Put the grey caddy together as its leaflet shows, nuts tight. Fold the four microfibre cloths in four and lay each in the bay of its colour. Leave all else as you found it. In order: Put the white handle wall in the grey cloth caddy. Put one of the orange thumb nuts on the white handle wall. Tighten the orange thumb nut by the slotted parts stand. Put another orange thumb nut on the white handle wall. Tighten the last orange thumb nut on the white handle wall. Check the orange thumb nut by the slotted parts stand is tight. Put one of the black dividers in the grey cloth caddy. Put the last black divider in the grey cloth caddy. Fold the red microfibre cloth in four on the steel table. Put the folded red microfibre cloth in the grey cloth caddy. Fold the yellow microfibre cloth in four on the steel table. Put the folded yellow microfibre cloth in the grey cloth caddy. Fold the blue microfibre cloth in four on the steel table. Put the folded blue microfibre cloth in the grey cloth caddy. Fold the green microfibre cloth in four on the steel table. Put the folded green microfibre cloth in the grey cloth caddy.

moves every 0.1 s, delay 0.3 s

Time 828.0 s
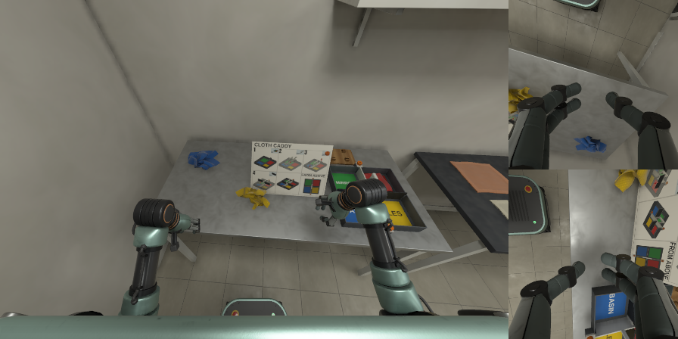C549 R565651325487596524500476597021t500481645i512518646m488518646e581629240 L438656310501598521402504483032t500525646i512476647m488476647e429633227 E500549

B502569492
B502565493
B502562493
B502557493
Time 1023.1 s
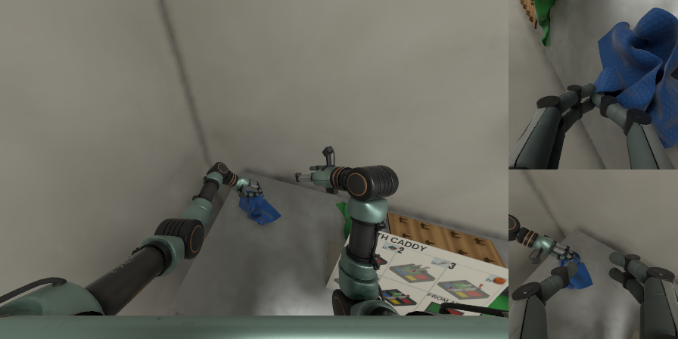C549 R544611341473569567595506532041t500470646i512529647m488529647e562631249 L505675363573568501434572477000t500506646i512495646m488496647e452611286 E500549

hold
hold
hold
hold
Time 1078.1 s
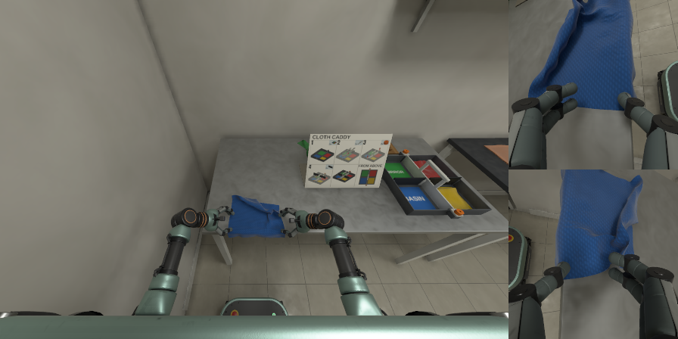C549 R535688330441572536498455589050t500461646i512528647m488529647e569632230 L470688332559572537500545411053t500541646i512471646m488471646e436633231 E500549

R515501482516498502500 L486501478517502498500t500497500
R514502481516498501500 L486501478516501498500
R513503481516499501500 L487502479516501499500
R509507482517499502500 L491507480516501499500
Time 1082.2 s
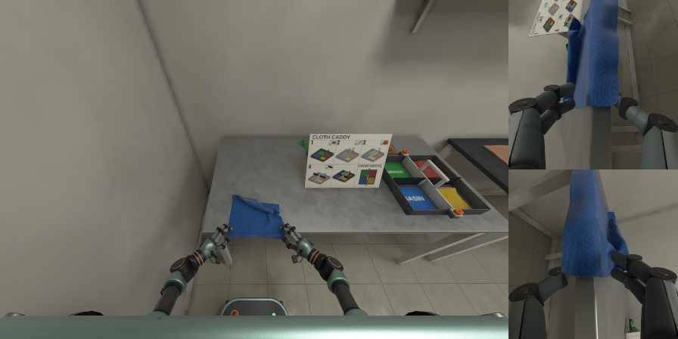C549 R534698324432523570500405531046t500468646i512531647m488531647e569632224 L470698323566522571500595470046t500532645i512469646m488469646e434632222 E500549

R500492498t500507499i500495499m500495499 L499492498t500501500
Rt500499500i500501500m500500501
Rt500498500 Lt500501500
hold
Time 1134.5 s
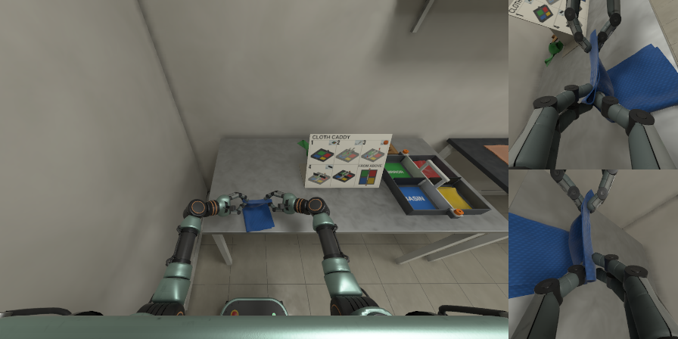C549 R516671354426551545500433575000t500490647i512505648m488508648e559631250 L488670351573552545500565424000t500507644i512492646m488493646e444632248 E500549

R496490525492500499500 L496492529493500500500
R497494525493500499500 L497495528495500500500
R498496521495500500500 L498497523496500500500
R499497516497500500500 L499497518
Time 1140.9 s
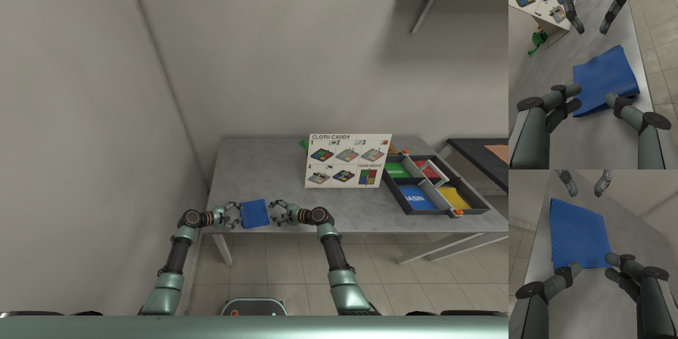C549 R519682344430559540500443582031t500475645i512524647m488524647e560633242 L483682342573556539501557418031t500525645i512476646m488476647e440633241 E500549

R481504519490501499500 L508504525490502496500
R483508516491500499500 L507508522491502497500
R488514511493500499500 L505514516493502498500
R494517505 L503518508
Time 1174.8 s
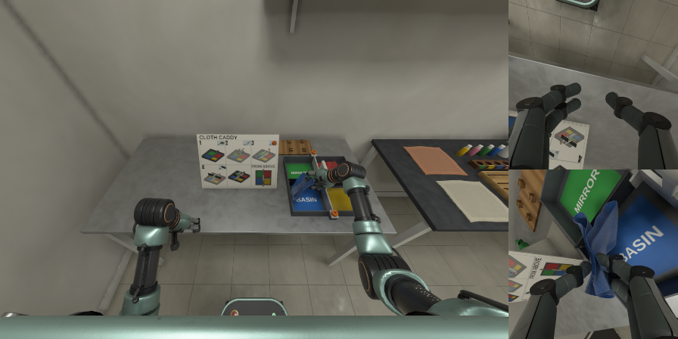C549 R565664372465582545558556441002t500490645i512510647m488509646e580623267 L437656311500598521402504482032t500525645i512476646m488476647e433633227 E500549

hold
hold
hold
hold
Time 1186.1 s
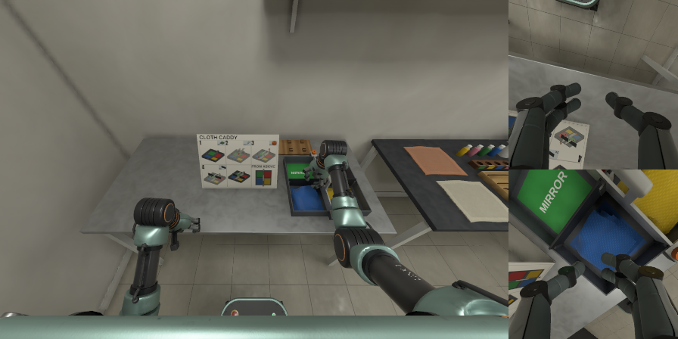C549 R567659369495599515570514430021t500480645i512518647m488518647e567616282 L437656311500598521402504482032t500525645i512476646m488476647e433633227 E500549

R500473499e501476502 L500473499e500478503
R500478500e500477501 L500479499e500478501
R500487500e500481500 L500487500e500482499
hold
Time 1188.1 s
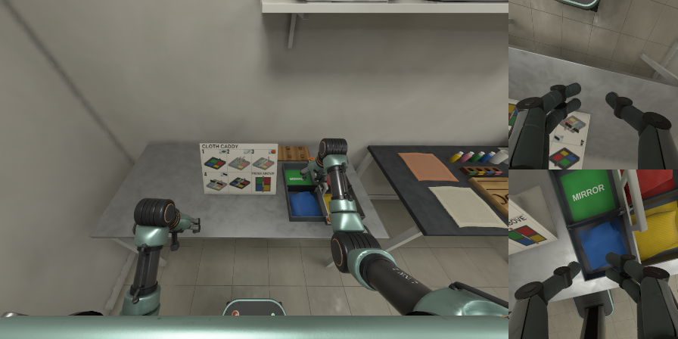C549 R565654368498598520598506479032t500475645i512524647m488524647e565618279 L437656310500598521402504482032t500525645i512476646m488476647e434633226 E500549

R498492497502480495500
R498492497502481495500
R498492497502481496500
R497492497502480496500
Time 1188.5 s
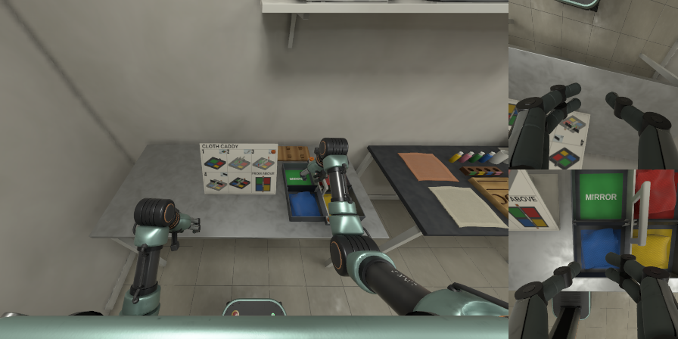C549 R563650367498597523599499512032t500475645i512524647m488524647e564619278 L437656310500598521402504482032t500525645i512476646m488476647e434633226 E500549

R498491497502480495500
R498492497503480495500
R498491497503480496500
R498492497502480496500
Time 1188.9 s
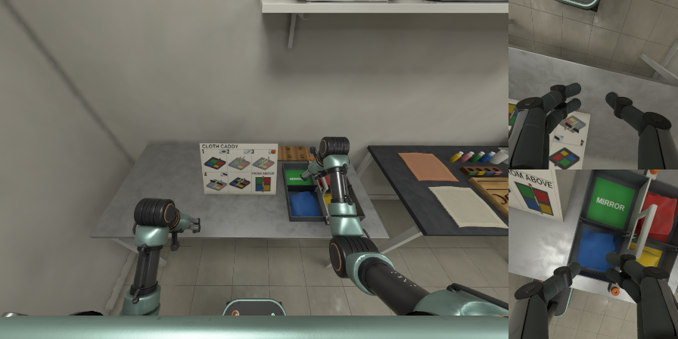C549 R562648366498597525592492539032t500475645i512524647m488524647e563620277 L437656310500598521402504482032t500525645i512476646m488476647e434633226 E500549

R498492497502480495500
R497492497502481495500
R497492497503480495500
R497492497502480496500
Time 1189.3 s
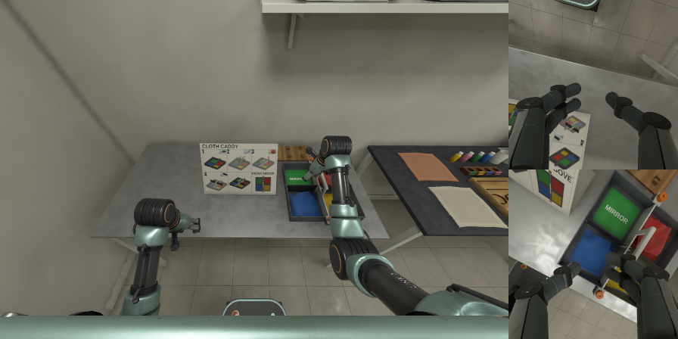C549 R562645366497596528576484563032t500475645i512524647m488524647e563620276 L437656311500598521402504482032t500525645i512476646m488476647e434633226 E500549

R498492497502481496500
R498491497502480496500 L500499499
R498492497502480495500
R498493497502482495500
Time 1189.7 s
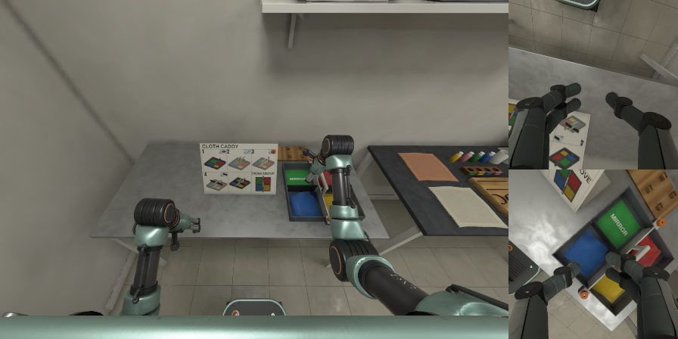C549 R560641365494595530555478581032t500475645i512524647m488524647e564620276 L437656311500598521402504482032t500525645i512476646m488476647e434633226 E500549

R498494498502488497500
hold
hold
hold
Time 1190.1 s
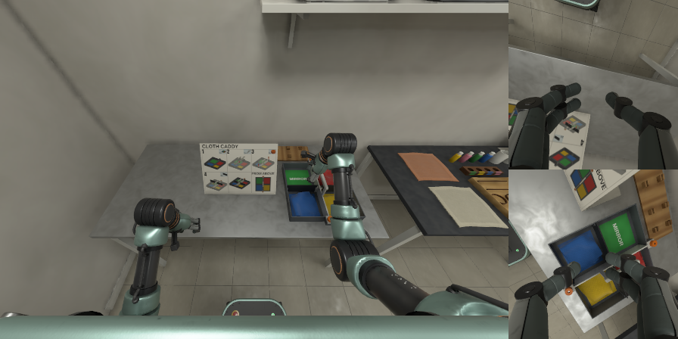C549 R559639364493595531532473591032t500475645i512524647m488524647e564621276 L437656311500598521402504482032t500525645i512476646m488476647e434633226 E500549

R500498498501493497500
R498496498503485493500
R497494497503482492500
R497494497503481492500
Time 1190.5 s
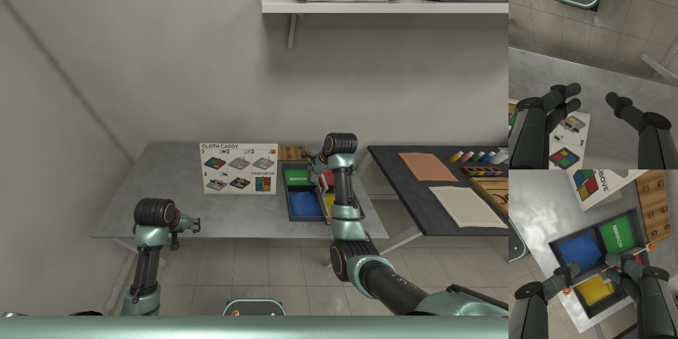C549 R559639364493595531528472592032t500475645i512524647m488524647e564621275 L437656311500598521402504482032t500525645i512476646m488476647e433633226 E500549

R498494497503481492500
R497495497503481492500
R497494497503481492500
R497495497503482492500
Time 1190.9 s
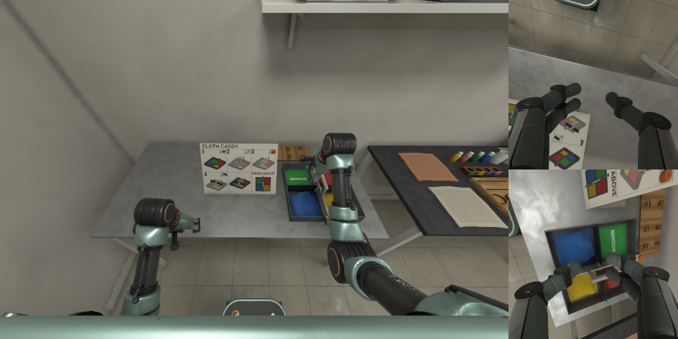C549 R559637363495594534500466594032t500475645i512524647m488524647e562621274 L437656311500598521402504482032t500525645i512476646m488476647e434633226 E500549

R498495497503482492500
R498495497503481492500
R498494497503482492500
R497494497504481492500
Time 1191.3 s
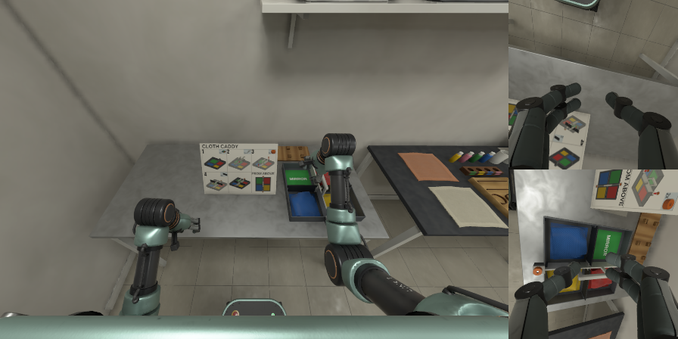C549 R557635363496593537471464589032t500475645i512524647m488524647e560622273 L437656311500598521402504482032t500525645i512476646m488476647e434633226 E500549

R497495497503482492500
R498495497503482492500
R498494497503482492500
R498495497503481492500
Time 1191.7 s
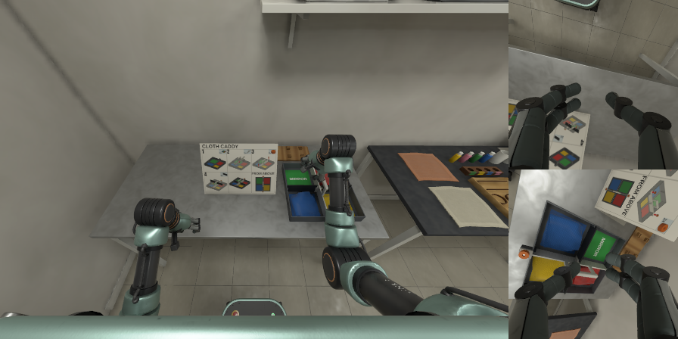C549 R556633362497592540448464578032t500475645i512524647m488524647e559623272 L437656311500598521402504482032t500525645i512476646m488476647e434633226 E500549

R498495497503481492500
R498495497503481492500
R498494497503482492500
R498494497503481492500
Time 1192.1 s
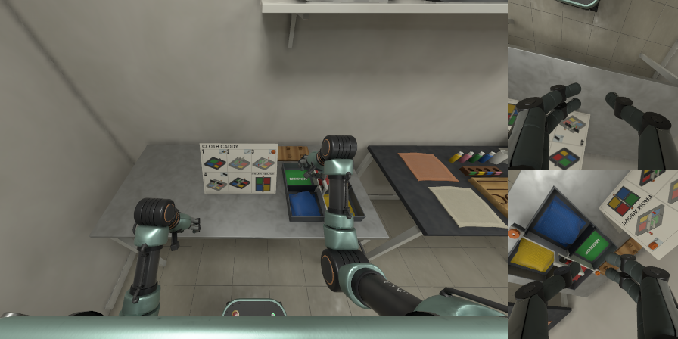C549 R555631361496590543423470557032t500475645i512524647m488524647e558624271 L437656311500598521402504482032t500525645i512476646m488476647e434633226 E500549

R498494497503481492500
R498495497503482492500
R498495497503482492500
R497495497504481492500
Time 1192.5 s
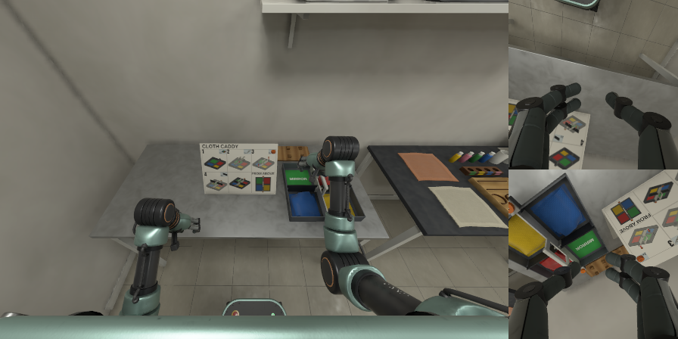C549 R555629361494589546408478533032t500475645i512524647m488524647e558624270 L437656311500598521402504482032t500525645i512476646m488476647e434633226 E500549

R498495497503482492500
R498495497503482492500
R498494497503481492500
R498495497503482493500
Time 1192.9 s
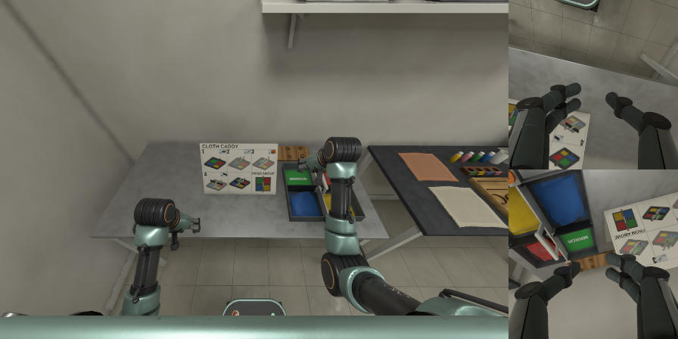C549 R553628360492587548401488507032t500475645i512524647m488524647e558625269 L437656311500598521402504482032t500525645i512476646m488476647e434633227 E500549

R499496498502489495500
hold
hold
hold
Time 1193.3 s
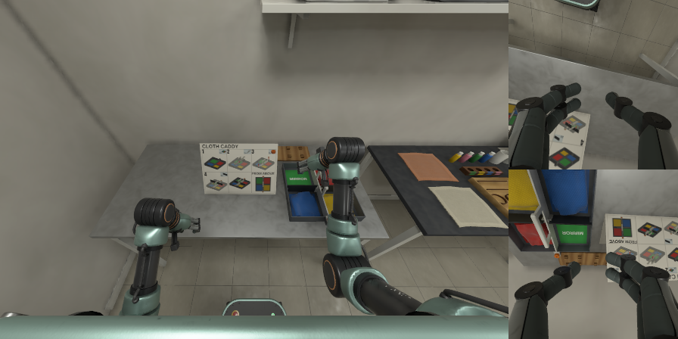C549 R553626359490586549401498484032t500475645i512524647m488524647e559625268 L437656311500598521402504482032t500525645i512476646m488476647e434633227 E500549

B502502501
B506510506
R500499499 B513521512
B521533518
B527543522
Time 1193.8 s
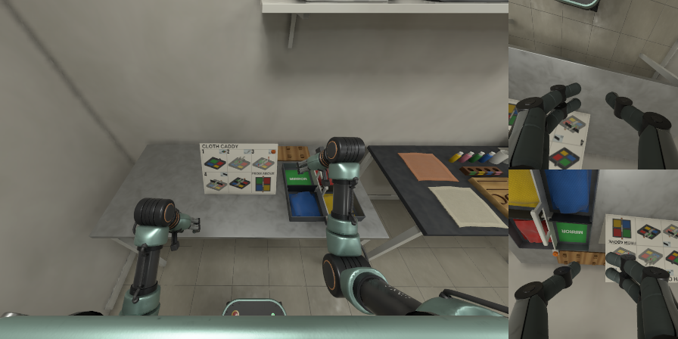C549 R552626360490586549401498483032t500475645i512524647m488524647e557625270 L437656311500598521402503482032t500525645i512476646m488476647e432633227 E500549

B531551527
B533555529
B535557531
B534556530
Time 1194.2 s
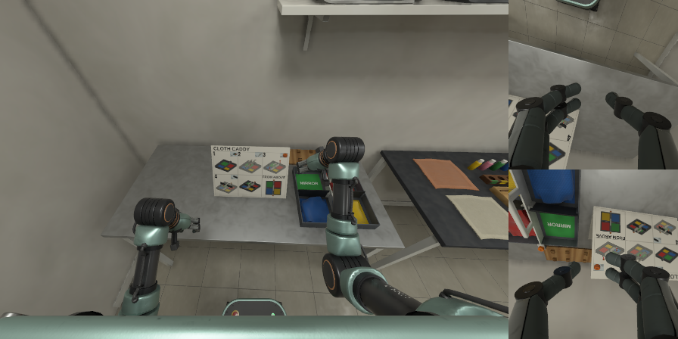C549 R552626360489586550401497483032t500475645i512524647m488524647e556625270 L436656311499598521402503482032t500525645i512476646m488476647e431633228 E500549

B532553529
B528546525
B523538521
B517528515
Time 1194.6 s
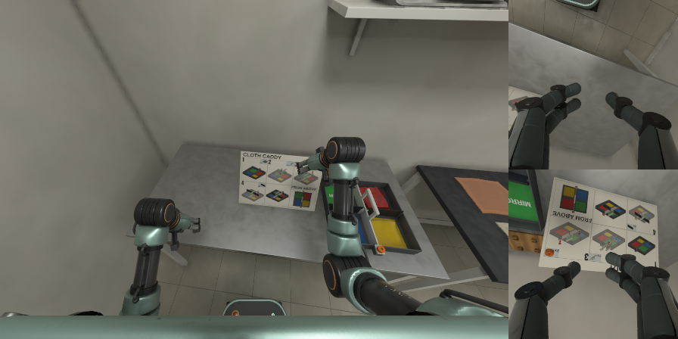C549 R553626359490586549401498483032t500475645i512524647m488524647e555625270 L437656310500598521402504482032t500525645i512476646m488476647e431633227 E500549

B510516509
B506506504
B508499503
B518497505
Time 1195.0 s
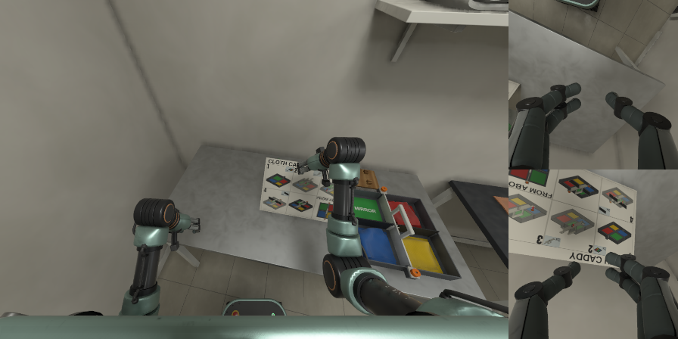C549 R553626359490587549401498483032t500475645i512524647m488524647e560625267 L438656310500598521402504483032t500525645i512476646m488476647e436632225 E500549

B530496509
B541496512
B551495515
B558495517
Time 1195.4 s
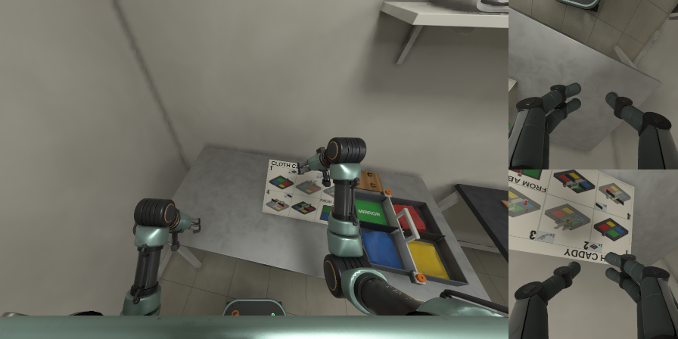C549 R552625360490586550401498483032t500475645i512524647m488524647e558625274 L437656312500598521402504482032t500525645i512476646m488476647e433633231 E500549

B561494518
B563494519
B564494520
B562494519
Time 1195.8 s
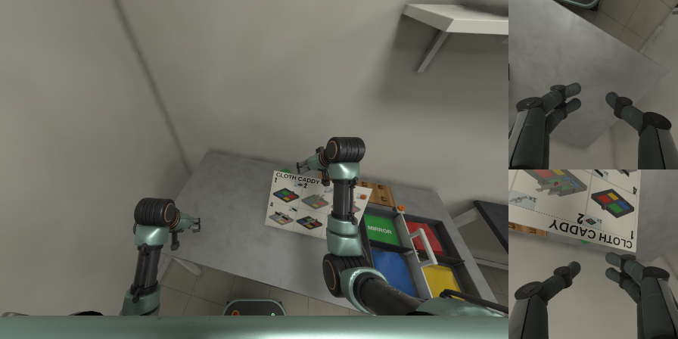C549 R553626360490586549401498483032t500475645i512524647m488524647e559625269 L437656311500598521402504482032t500525645i512476646m488476647e434633227 E500549

B560494518
B553495516
B547496515
B537496512
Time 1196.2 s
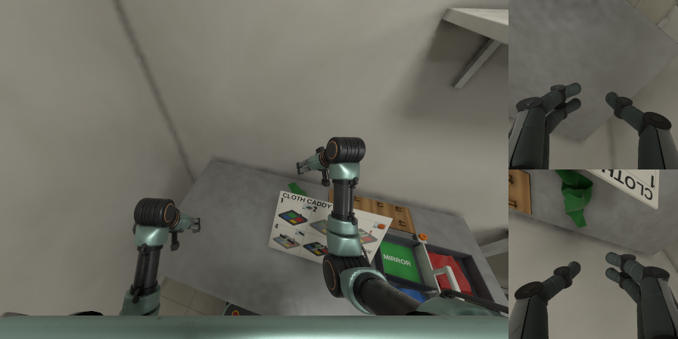C549 R553626359490586549401498483032t500475645i512524647m488524647e558625271 L437656311500598521402504482032t500525645i512476646m488476647e434633229 E500549

B526497508
B514498504
hold
hold
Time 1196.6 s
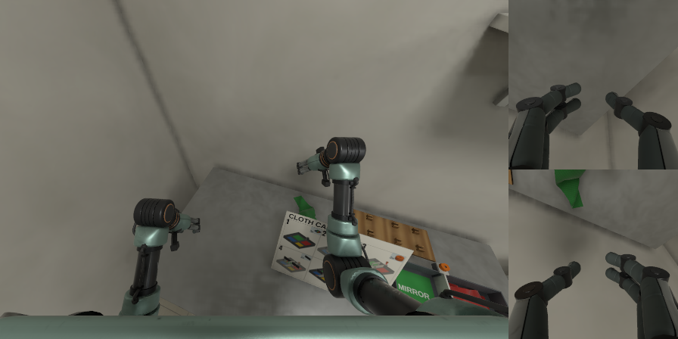C550 R553626358490587549401498483032t500475645i512524647m488524647e558625267 L437656309500598520402504482032t500525645i512476646m488476647e434632225 E500549

hold
hold
hold
R503510505497501500500
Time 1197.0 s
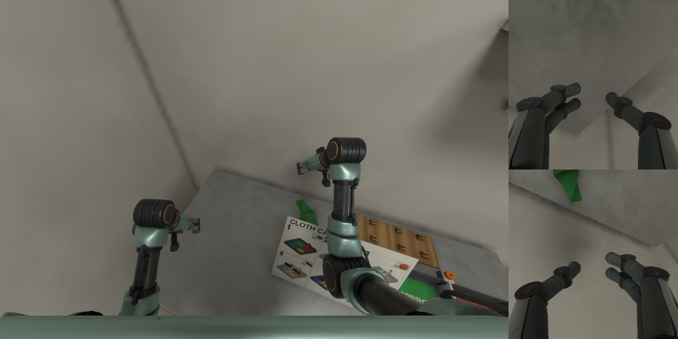C549 R553626359490586549401498483032t500475645i512524647m488524647e558625268 L437656310500598521402504482032t500525645i512476646m488476647e433633226 E500549

R506518507495503500500 L500499499
R509526508493504499500
R510530510492505499500
R511534512492506499500
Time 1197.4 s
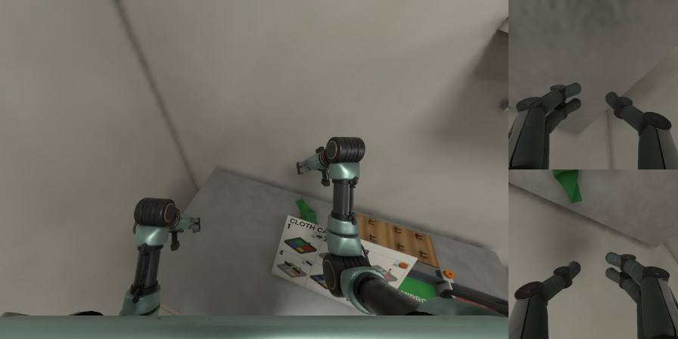C549 R553627360490587548401498484032t500475645i512524647m488524647e559625269 L437656311500598521402504482032t500525645i512476646m488476647e434633227 E500549

R511534513492506499500
R511534513491505499500
R511534512491505500500
R509534509493505500500
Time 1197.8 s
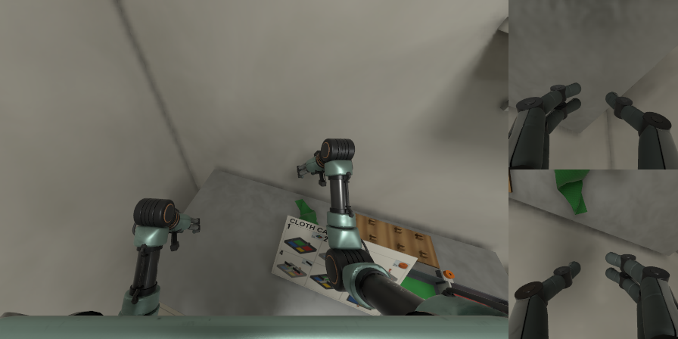C549 R557642365495593538400497492032t500475645i512524647m488524647e561623273 L437656310500598521402504482032t500525645i512476646m488476647e433633226 E500549

R508536507494505499500
R505536504494504499500
R503537502495503499500
R503538500496503499500
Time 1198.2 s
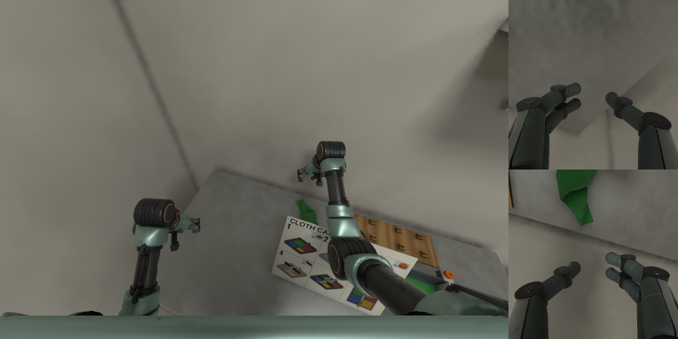C549 R562657370497596526400497500032t500475645i512524647m488524647e562619277 L437656310500598521402504482032t500525645i512476646m488476647e433633226 E500549

R503537500496503499500
R503537500496503500500
R502537500495503500500
R502530500496503500500
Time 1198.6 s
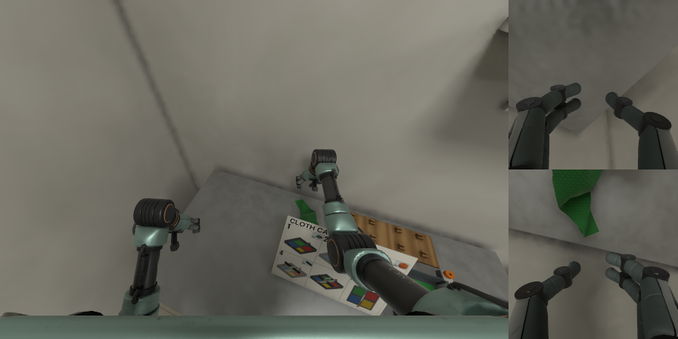C549 R563672371500598519400499505032t500475645i512524647m488524647e562617281 L437656310500598521402504482032t500525645i512476646m488476647e433633226 E500549

R501523500498502499500
R501512499499501499500
hold
hold
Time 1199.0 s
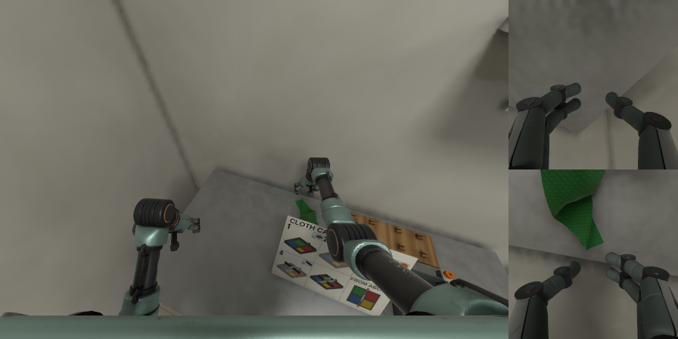C549 R564687371501599512400499509032t500475645i512524647m488524647e562613286 L437656310500598521402504482032t500525645i512476646m488476647e433633226 E500549

R500498498
hold
R500500499
R502510498501503502500
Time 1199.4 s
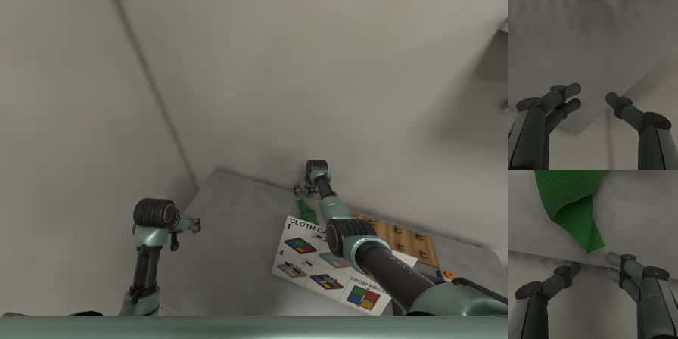C549 R564689371501599512400500509032t500475645i512524647m488524647e562612287 L437656310500598521402504482032t500525645i512476646m488476647e433633226 E500549

R504520497502506504500
R505526496503508504500
R505525496504507503500
R504525496505505502500
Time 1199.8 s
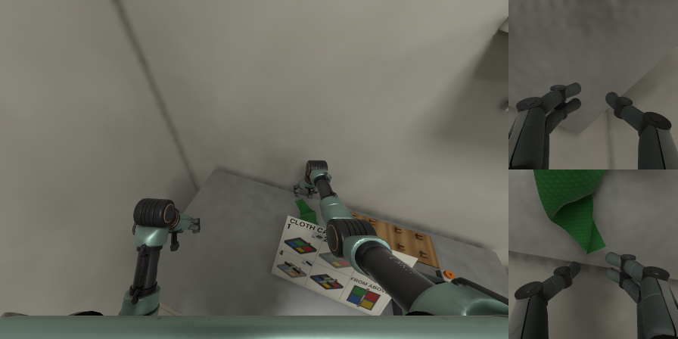C549 R565692371500599512401499512032t500475645i512524647m488524647e563612287 L437656310500598521402504482032t500525645i512476646m488476647e433633226 E500549

R503525495505503501500
R501515496504502501500
hold
hold
